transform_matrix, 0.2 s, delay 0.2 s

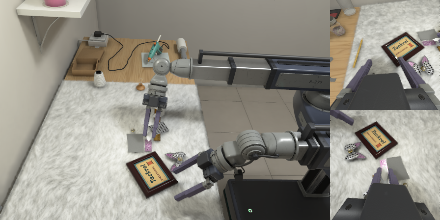R 716 -51 36, 15 58 -80, 97 -24 1, 21. L 630 170 59, 71 0 -71, 0 -100 0, 80. Camera 722 619 717, -6 -76 -65, -100 3 6
right matrix: 0.191 0.970 0.150 0.716 0.779 -0.243 0.578 -0.051 0.597 0.007 -0.802 0.036; gripper: 0.021
left matrix: 0.708 0.001 0.706 0.630 0.002 -1.000 -0.001 0.170 0.706 0.002 -0.708 0.059; gripper: 0.080

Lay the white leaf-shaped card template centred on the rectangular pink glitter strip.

right matrix: 0.065 0.997 0.049 0.719 0.828 -0.082 0.555 -0.027 0.557 0.004 -0.830 0.029
